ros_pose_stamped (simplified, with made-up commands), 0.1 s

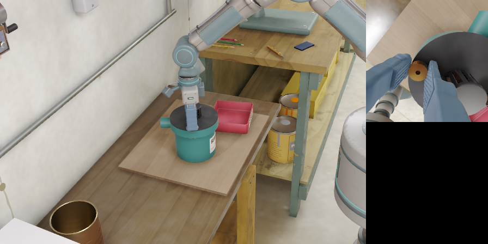R 602 201 169, 0 0 -100, 54 -84 0, 25. Base. Camera -58 1294 1017, 45 -70 -55, -86 -50 -6
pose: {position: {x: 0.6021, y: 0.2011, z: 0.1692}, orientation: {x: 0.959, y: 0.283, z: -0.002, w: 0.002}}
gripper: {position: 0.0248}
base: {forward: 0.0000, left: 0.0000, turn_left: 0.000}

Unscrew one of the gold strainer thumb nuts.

pose: {position: {x: 0.6023, y: 0.2023, z: 0.1687}, orientation: {x: 0.955, y: 0.295, z: -0.006, w: 0.000}}
gripper: {position: 0.0000}
base: {forward: -0.0001, left: 0.0003, turn_left: 0.000}
